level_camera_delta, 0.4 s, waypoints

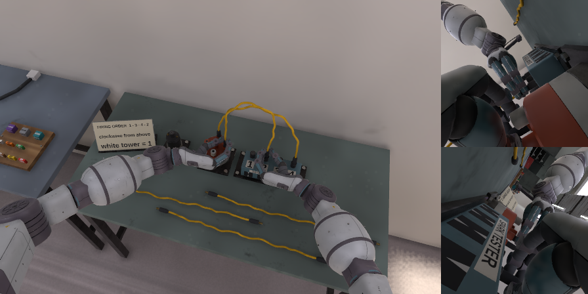R 156 1029 665, -18 -2 98, -98 -1 -18, 8, tips 21 44 153, 34 73 155, 12 70 155. L -6 1012 706, 68 -2 73, -73 1 68, 7, tips 19 -47 152, 34 -76 155, 10 -73 155. Camera 1149, -1 83 56, 100 2 0

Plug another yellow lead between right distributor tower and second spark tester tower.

R504511503497503499492t506540482i496480492m495480489 L499510503499493502493t507462482i496522491m498521489
